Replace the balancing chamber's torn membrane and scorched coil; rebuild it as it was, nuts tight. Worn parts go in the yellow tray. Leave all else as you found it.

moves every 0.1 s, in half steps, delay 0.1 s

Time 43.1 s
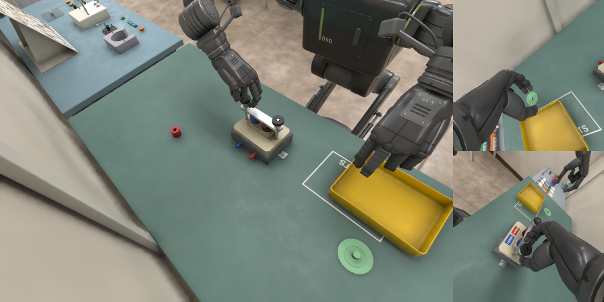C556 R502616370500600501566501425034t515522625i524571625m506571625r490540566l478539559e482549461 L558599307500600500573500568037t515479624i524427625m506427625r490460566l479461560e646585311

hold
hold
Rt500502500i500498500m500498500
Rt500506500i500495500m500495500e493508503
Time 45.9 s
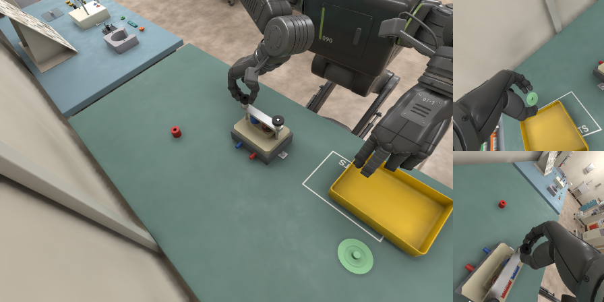C556 R502616370500600501415500552021t516528625i524564626m507565625r490542556l478541551e497548428 L558599307500600500573500568037t515479624i524427625m506427625r490460566l479461560e646585311

R503496503498392501500
R501498504498394501500
R501498504499394498500e446520587
R501498504499392498500
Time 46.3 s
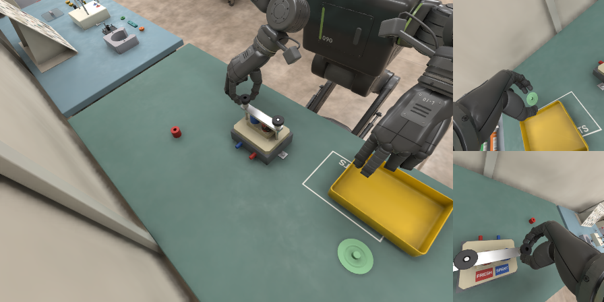C556 R502616370499600501405499468021t515528625i524564626m507565626r490542556l478541551e486549447 L558599307500600500573500568037t515479624i524427625m506427625r490460566l479461560e646585311

R503498503499392498500
R500498503497396500500e451554580
R500498503497408500500
R501498504497428500500
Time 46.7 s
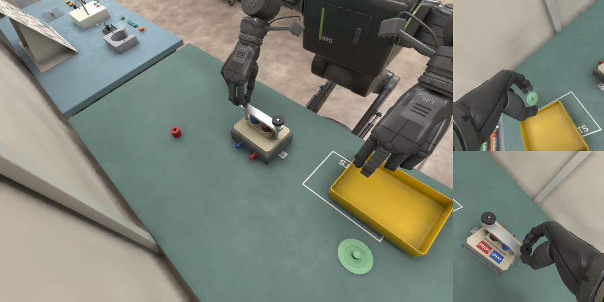C556 R502616370500600501447500415021t514528625i524564625m507565626r490542556l478541551e477557460 L558599307500600500573500568037t515479624i524427625m506427625r490460566l479461560e646585311

R501498502499460498500
R500498503499486498500
hold
R501498502
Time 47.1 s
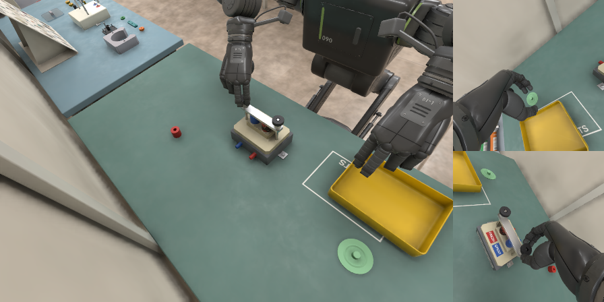C556 R502616370500600500478500402021t514528625i524564625m507565626r490542556l478541551e474563466 L558599307500600500573500568037t515479624i524427625m506427625r490460566l479461560e646585311

R501496502
R500492503
R500490503
R501492502t502519494m499488495r499501500l500501500
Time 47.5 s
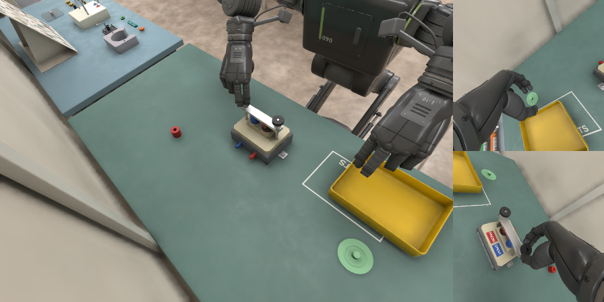C556 R502615370500600500478500402021t514528625i524564625m507565626r490542556l478541551e474562467 L558599307500600500573500568037t515479624i524427625m506427625r490460566l479461560e646585311

hold
hold
hold
R500484503t502522493 L493500511500502500500
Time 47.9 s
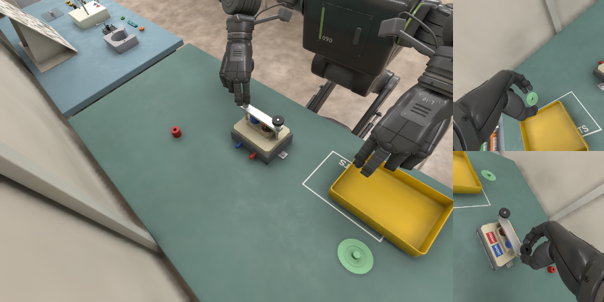C556 R502615370500600499478499402021t515528625i524564625m506565625r490543556l478542551e474562466 L558599307500600500573500568037t515479624i524427625m506427625r490460566l479461560e646585311

R499472506i498490497m500488495 L485504523500506500500
R490472513500502500500t502523493 L470508539500512500500
R477484526500506500500 L456510554500518500500
R458506544500510500500e494512551 L444512568500526500500
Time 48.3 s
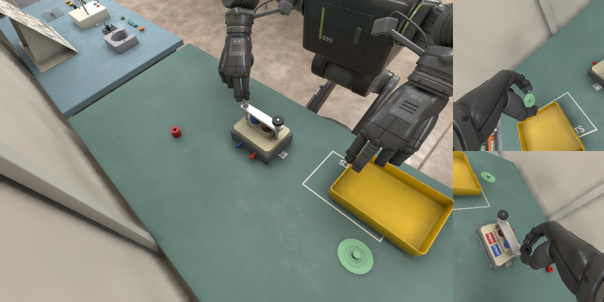C556 R502611371500600500478500402021t515528625i524564625m507565625r489543556l478542551e474561468 L555600311500600500576500565037t515479624i524427625m506427625r490460566l479461560e643585311

R444526561500514500500e494520569 L439512574500530500500
R436538570500522500500 L438514576498534501500
R434544571500528500500 L438514576498536501500
R436550570500530500500 L441516573500536500500
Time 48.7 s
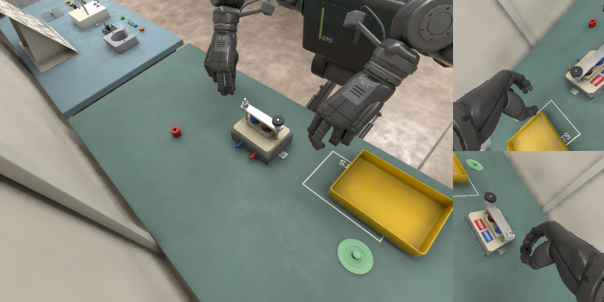C556 R491615382500600499467499406021t515528625i524564625m507565625r489543556l478542551e473566481 L542604326500600500588500547037t515479624i524427625m506427625r490460566l479461560e632584309

R434552568500534500500 L441516573501534502500
R436554567501536502500 L442520572501528502500
R436554567501534502500 L444520568501522502500e434500507
R439556564500530500500 L456522554500514500500
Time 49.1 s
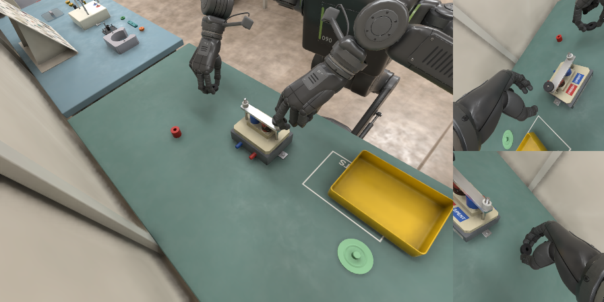C556 R476626397500600499445499416021t515528625i524564625m507565625r489543556l478542551e473575495 L529608341500600500597500525037t515479624i524427625m506427625r490460566l479461560e617585309

R439558564500526500500e515538554 L470522537500508500500
R444558561501520502500 L487526518
R450554553501516502500 L499528506501502502500
R466548538 L504526499
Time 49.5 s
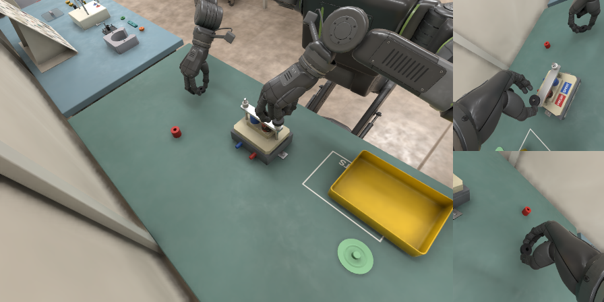C556 R463639410500600499431499428021t515528625i524564625m507565625r489543556l478542551e476584507 L522613350501600500598499518037t515479624i524427625m506427625r490460566l479461560e608586310

R482538519500504500500 L503518497
R495526509
R500516503 L503500500
R503506500
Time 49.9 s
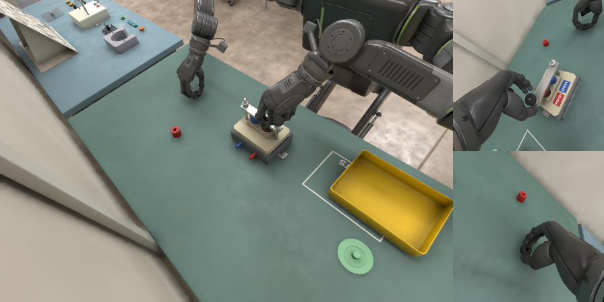C556 R458648416500600500427500431021t515528625i524564625m507565625r489543556l478542551e478589512 L522617350500600500599500517037t515479624i524427625m506427625r490460566l479461560e609589310

hold
hold
hold
hold
L505498496
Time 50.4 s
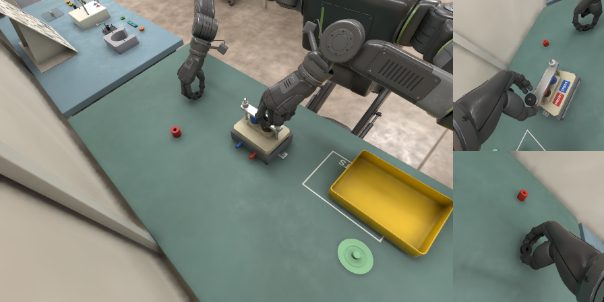C556 R458649416500600500427500431021t515528625i524564625m507565625r489543556l478542551e478589512 L522617350500600500599500517037t515479624i524427625m506427625r490460566l479461560e609589310

hold
hold
hold
Lt500494500i500505500m500504500
Rt502522493m499487495 L504500499
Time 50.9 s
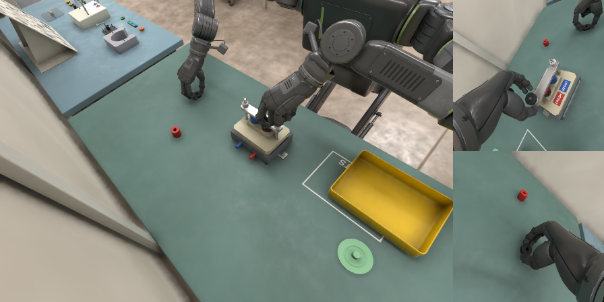C556 R458649416500600500427500431021t515528625i524564625m507565625r489543556l478542551e478589512 L522617349500600500599500517037t515479624i524427625m506427625r490460566l479461560e610589310

Li500505500m500504500
Lt500495500i500505500m500504500
Lt500501500i500505500m500504500
L503498497498498501500i500501500m500504501
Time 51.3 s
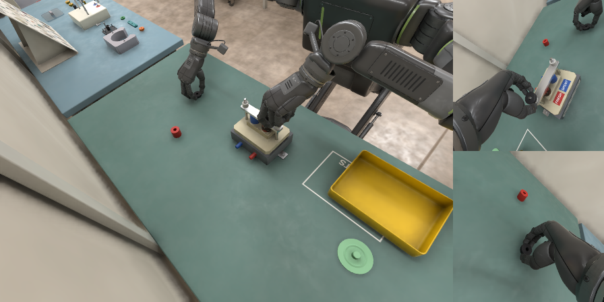C556 R458649416500600500427500431021t516528625i524564625m506564625r489543556l478542551e478589512 L522617349500600500599500517026t515474625i524433626m506432625r490460566l479461560e610589310

L503498497498492501500m500504500
L504498499500486500500m500505500
L503498500500476500500t500488497i499507498m500505497r500500499l500500499
L503498500500464500500t501478494i499512497m500509496r500500497l501500497
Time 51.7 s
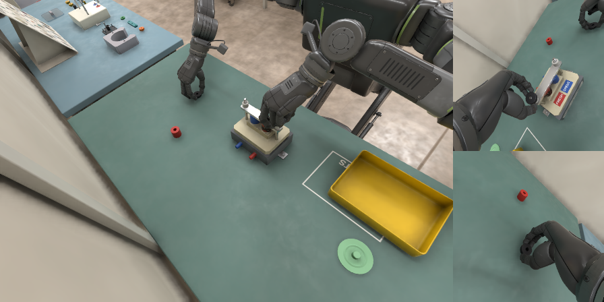C556 R458649416500600500427500431021t516528625i524564625m506564625r489543556l478542551e478589512 L522617349500600500597500524026t515475625i524433626m506435626r490460566l479461560e610588310

L504498502500448500500t503469489i498517495m500514493
L503496500500430500500t504474491i498514496m500512495r500500497l501499497
L501496502500414500500t504480493i498512496m499510496r500500497l501500497e433458528
L501498502500402500500t505477492i497513495m499511495e430420544
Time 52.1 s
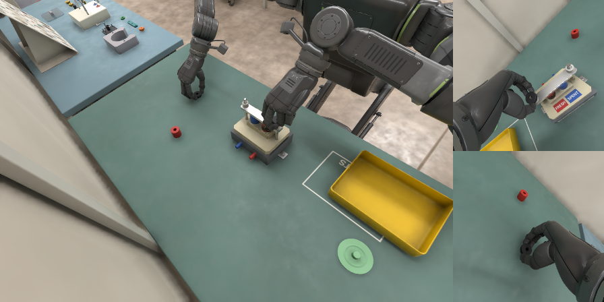C556 R458649416500600500427500431021t516528625i524564625m506564625r489543556l478542551e478589512 L522618349500600500578500562021t513472624i525435625m507436625r490460563l479460557e603585312

Re498502501 L501498502499396498500t506474491i497515495m499512495r500500497l500500498e432390560
Rt500522493 L501496502499394498500t506470489i497515495m499513494l500500498e439382574
Re496496498 L503496500500396500500t506473490i498514495m500512495r500499497l500500498e444390586
L503498500500396500500t506471489i497516495m500513495l500499498e450402594
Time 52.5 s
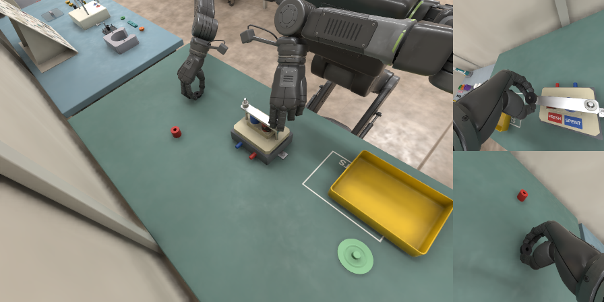C556 R458649416500600500427500431021t516528625i524564625m506564625r489543556l478542551e478589512 L522618349501600500505500600021t514472624i524436625m506436625r490460559l479460553e586559328

L503496497500394500500t506474491i497514496m500511496r500499498l500499498e448432588
R503500500 L503496497500394500500t505478493i497512496m499510496r500499498e450466571
L503496497500394500500t505475491i498514495m499511495l500499499
L503498497500396500500t505471489i498515495m500512495r499499499e457516529
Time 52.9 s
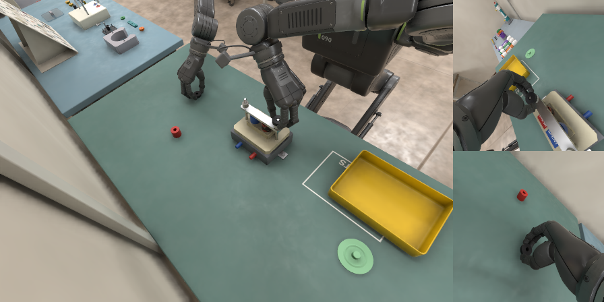C556 R458649416500600500427500431021t515528625i524564625m506564625r489543556l478542551e478589511 L522617349500600500441500581021t515472624i524435625m506436625r490459557l479459552e579550341

L503498497500396500500t505470488i498516494r499499499l500499499
L503496497500396500500i497515495m500512495r499498499
L503498497500396500500
L503498497500396500500
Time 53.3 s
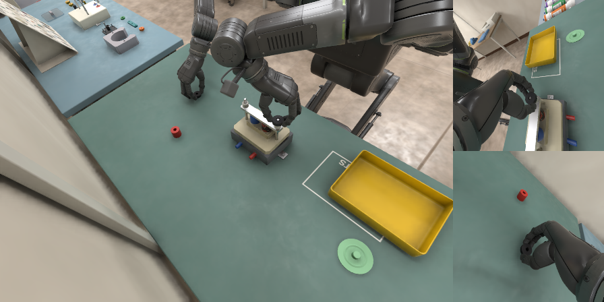C556 R458649416500600500427500431021t515528625i524564625m506564625r489543556l478542551e477589511 L522617349501600500401501517021t514472624i524436625m506436625r490457556l478458551e571554345

L506498498501394502500
L506498498501396502500
L506498498501396502500
L506498498501396502500e553510445
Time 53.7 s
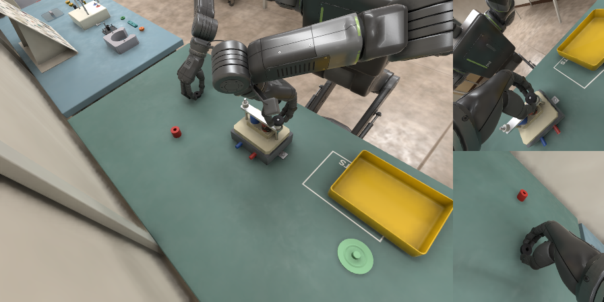C556 R458649416500600500427500431021t515528625i524564625m506564625r489543556l478542551e478589511 L522617349500600500418500443021t515472624i524435625m506436625r490457555l478458551e573558339

L506498498501396502500e565512437
L506496498501396502500
L507496499501396502500
L506498501501394502500
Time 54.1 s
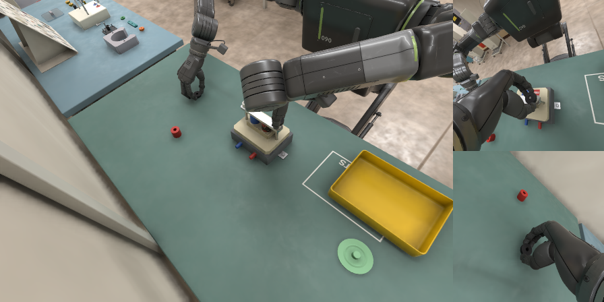C556 R458649416500600500427500431021t515528625i524564625m506564625r489543556l478542551e478589512 L522617349501600500479500402021t515472624i524435625m506436625r490457555l478458551e586559328

L506498501500394503500
L506496501500394503500t506471489i498517494e591470486
L506498501500396503500e585476491
L506498501500404503500e569472503
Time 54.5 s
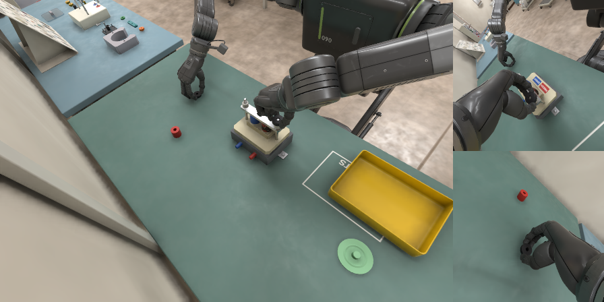C556 R458649416500600500427500431021t515528625i524564625m506564625r489543556l478542551e478589512 L522617349501600500554499416021t515471624i524435625m506436625r490457556l478458551e605552324

L506496501500440503500
L504496502500478503500
hold
Lt506474490i496515494m500511495
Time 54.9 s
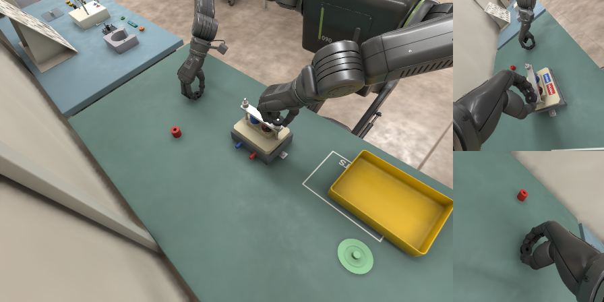C556 R458649416500600500427500431021t515528625i524564625m506564625r489543556l478542551e478589512 L522617349500600500581500442021t515472624i525436625m506436625r490457555l478458551e614547325

Lt505480494i497513496m500509497
hold
Rt499522493i499490497m500487494 Lt502489497i499507498m500504498
Lt500499500i500501500m500500499
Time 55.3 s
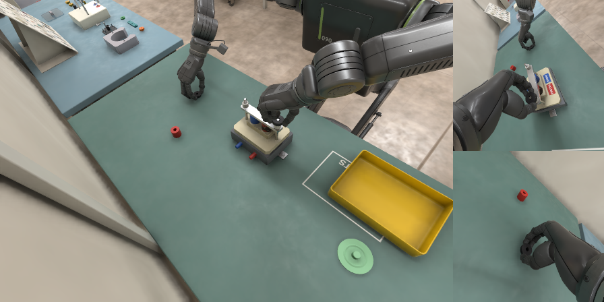C556 R458649416500600500427500431021t515528625i524564625m506564625r489543556l478542551e478589512 L522617349500600500581500441022t516472624i524435625m506436625r490457555l478458551e614547325

L506498501500508500500t499500500i500499500m500499500
L506498501500520500500t500501500i500499500m500499500
L504498502500546500500t500501500i500498500m500498500
L503498500500582500500t500502500i500498500m500498500
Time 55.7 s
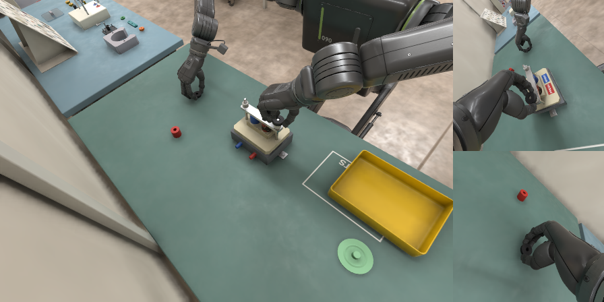C556 R458649416500600500427500431021t514528625i524563625m507565625r489543556l478542551e478589512 L522617349500600500574500433026t515474624i524433626m506433626r490457555l478458551e614549324

Rt502522493 L502500499500604500500t500505500i500496500m500495500r500502504l500501503
L502500499502612499500t500504500
L503498500500614500500t500502500m501497500r500502507l501502506
L501498502500612500500i499499500m501500500r500500504l501501503
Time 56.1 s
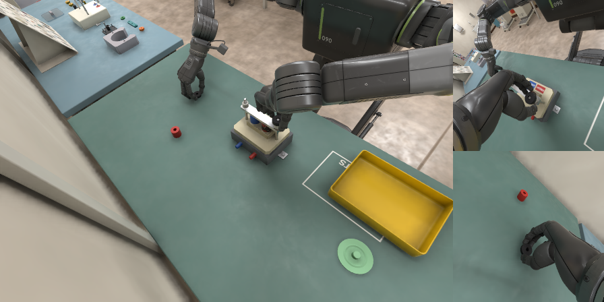C556 R458649416500600500427500431021t514527625i524563625m507564625r489543556l478542551e478589512 L522617349500600500509500400034t515478624i524429626m506428626r490459559l478459553e600561320

L503498500499612498500r500500504e403520545
L503498500499614498500l500500502
L503498500499612498500r500500502
Rt503522493 L503500500497612500500r500500502e443470566
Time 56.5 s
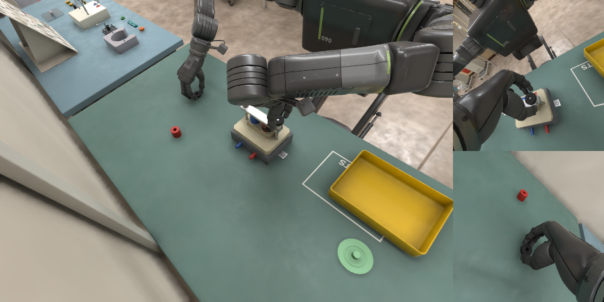C556 R458649416500600500427500431021t514527625i524563625m507564625r489543556l478542551e478589512 L522617349500600501433501426034t515478624i523429626m507429626r490459564l478460557e580567328

L503498500498612501500l501500502e459434579
L504494502497612500500r500501501e475436571
L504498502499612498500e491458546
L503500497500614500500
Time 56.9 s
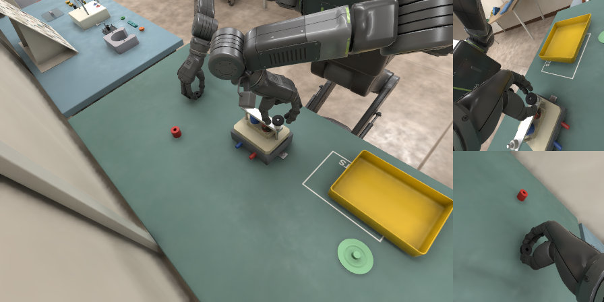C556 R458649416500600500427500431021t515527625i524563625m507564625r489543556l478542551e478589512 L522617349500600500400500498034t515478624i523429626m507429626r490459566l479460559e571558342

L502498496500614500500
L502498499500612500500
L501496502500610500500e540468489
L503498503500612500500
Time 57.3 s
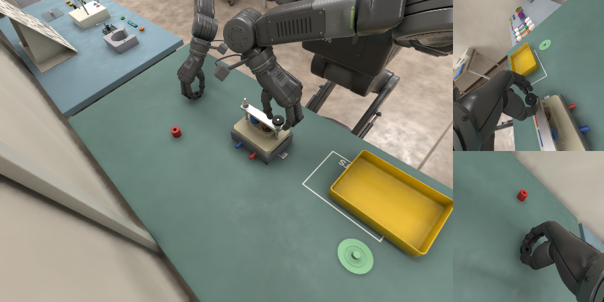C556 R458649416500600500427500431021t515527625i524563625m507564625r489543556l478542551e478589511 L522617349501600500439500579034t515478624i523429626m507429626r490460566l479460559e577550342

L504496502500612500500
L504498499500610500500
L502498499501612502500e575502447
L503498500501612502500
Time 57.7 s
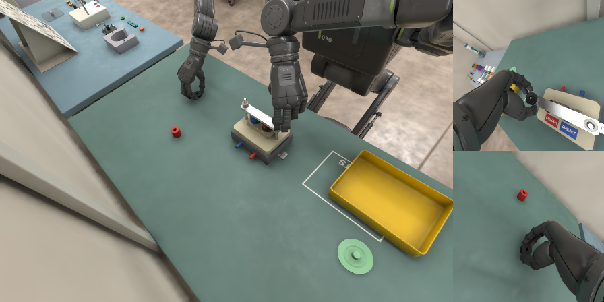C556 R458649416500600500427500431021t515527625i524563625m507564625r489543556l478542551e478589511 L522617349501600500518500598034t515478624i523429626m507429626r490460566l479460559e591548333

L503498500500610500500
L503498500500610500500e588540440
L504498499500608500500
L504498499501604502500
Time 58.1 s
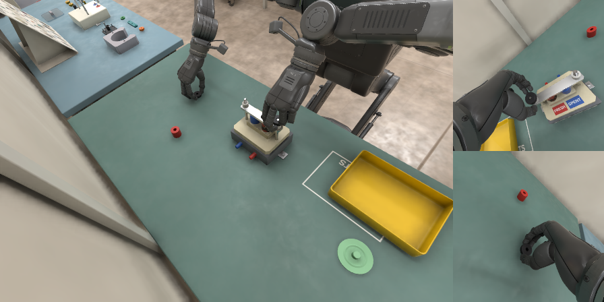C556 R458649416500600500427500431021t515527625i524563625m507564625r489543556l478542551e478589512 L522617349501600499584500555034t515478624i523429626m507429626r490460566l479460559e609556320

L502498499501586502500
L500498497501550502500
hold
hold
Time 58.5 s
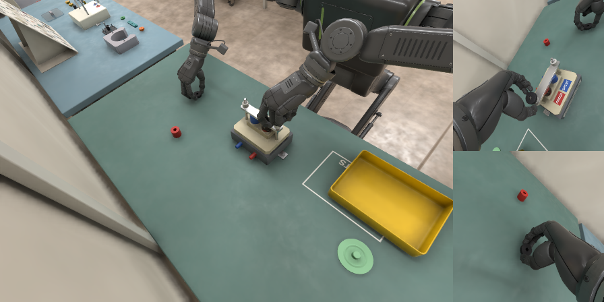C556 R458649416500600500427500431021t515527625i524563625m507564625r489543556l478542551e478589512 L522617349500600499599500517034t515478624i523429626m507429626r490460566l479460559e616563315

Lt500499500i500502500m500502500
Lt500495500i500506500m500506500
Rt503523493 Li500506500
L503500500500498500500t500495500i500507500m500506500
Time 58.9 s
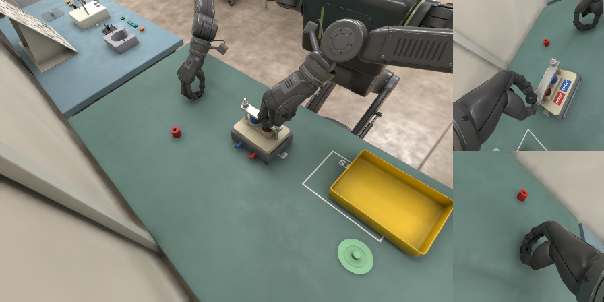C556 R458649416500600500427500431021t515527625i524563625m507564625r489543556l478542551e478589512 L522617349500600500598500517028t515475624i523432626m507433626r490460566l479460559e616563315

L503500500500484500500t500495500i500502500m500503500e493484508
L503500500500464500500t501496499i500504499m500502499
L504500502500434500500t502491498i499505498m499504498r500500498l500500498
L503500500500408500500t502489497i499507498m499506497r500500497
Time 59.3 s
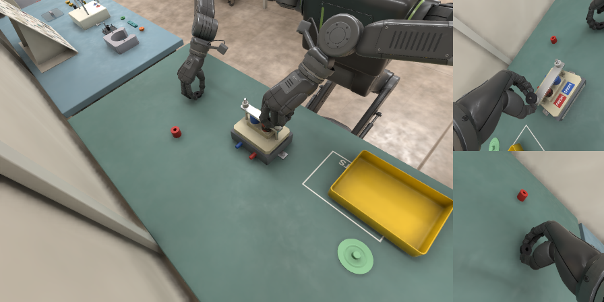C556 R458649416500600500427500431021t516527625i524563625m507564625r489543556l478542551e478589512 L522617349500600500593500535024t514473625i524434626m507434626r490460566l479460559e615561317

L503498500500394500500t502488497i499508498m499507497l501500497e419446555
L503498500499388498500r500500497
L503498500499388498500m500506498r500500497l501499498e407464567
L502498499500388500500l500500498
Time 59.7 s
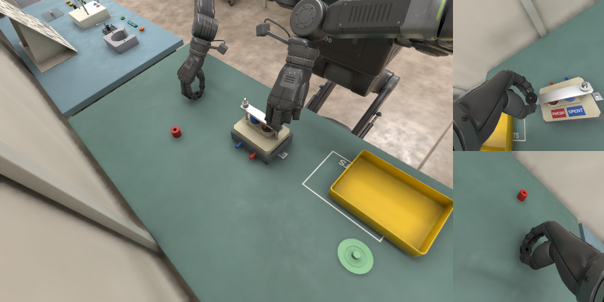C556 R458649416500600500427500431021t516527625i525563625m507564625r489543556l478542551e478589511 L522617349500600500542500591023t514473624i524435626m506435625r490460562l479460556e600551327

L502498499500388500500r500500497l500500498e420490560
L503498500500388500500
L503498500499388498500i499506498r500499497l500499498
Rt500523493m499488495 L502498499500388500500
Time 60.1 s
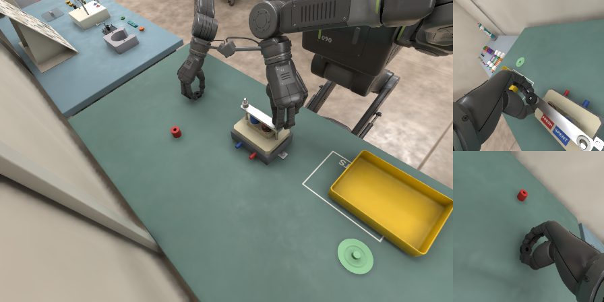C556 R458649416500600500427500431021t516527625i525563625m507564625r489543556l478542551e478589511 L522617349500600500462500593023t514473624i524435626m506435625r490460559l479460554e583548339

L502498499500390500500e453524525
L504498499500388500500t504487496m500505498r500499499l500499498
L504498499500388500500
L503498497500390500500e485528494
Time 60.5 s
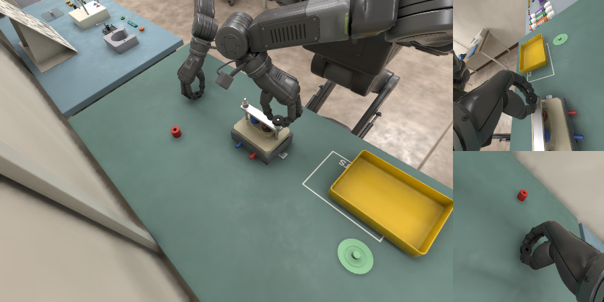C556 R458649416500600500427500431021t516527625i524563625m506564625r489543556l478542551e478588511 L522617349500600500407500536023t514473624i524435625m506436625r490459557l478459552e573553344

L503498497500388500500t503487497r500499499
L503498497501388502500e512512477
L503498497500388503500
L503498497498386501500e547508450
